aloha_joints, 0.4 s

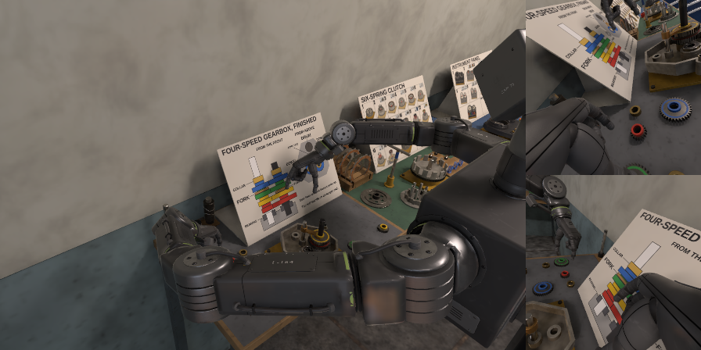R joints 71 40 -80 87 97 -47 6, 557 -67 152, -27 33 -91, 77 63 0, 48, tips 13 -2 105, 13 81 105, 6 36 62, -9 34 55, -18 33 50. L joints 74 47 -98 67 129 -50 -55, 565 238 64, -19 -13 -97, -54 84 -1, 39, tips 13 -4 105, 13 -74 105, 6 -36 62, -8 -34 55, -18 -32 50. Torso joints 810. Base. Camera -58 611 825, 62 -54 -57, -64 -77 3
[1.296, 0.827, -1.705, 1.168, 2.251, -0.870, -0.951, 0.48, 0.013, -0.004, 0.105, 0.013, -0.074, 0.105, 0.006, -0.036, 0.062, -0.008, -0.034, 0.055, -0.018, -0.032, 0.050, 1.237, 0.698, -1.394, 1.519, 1.684, -0.826, 0.112, 0.59, 0.013, -0.002, 0.105, 0.013, 0.081, 0.105, 0.006, 0.036, 0.062, -0.009, 0.034, 0.055, -0.018, 0.033, 0.050, 0.810, 0.000, 0.000, 0.000]

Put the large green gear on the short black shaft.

[1.260, 0.852, -1.685, 1.099, 2.277, -0.855, -0.947, 0.48, 0.013, -0.004, 0.105, 0.013, -0.075, 0.105, 0.006, -0.036, 0.062, -0.008, -0.034, 0.055, -0.018, -0.033, 0.050, 1.236, 0.698, -1.395, 1.519, 1.685, -0.825, 0.111, 0.60, 0.013, -0.002, 0.105, 0.013, 0.081, 0.105, 0.006, 0.037, 0.061, -0.009, 0.034, 0.055, -0.018, 0.033, 0.050, 0.810, 0.000, 0.000, 0.000]
